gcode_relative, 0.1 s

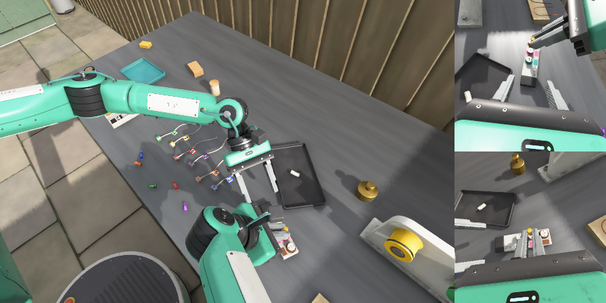R 539 -365 882, 62 -28 -73, -41 -91 0, 9. L 586 -269 879, -30 -66 -69, -91 41 0, 62. Camera 349 -451 1457, 38 46 -80, 68 -73 -9

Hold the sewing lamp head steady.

T1 G91 G1 X0.6 Y-0.5 Z-0.1 A0.0 B0.0 C0.0 S0.4
T2 G91 G1 X0.1 Y-0.3 Z-0.2
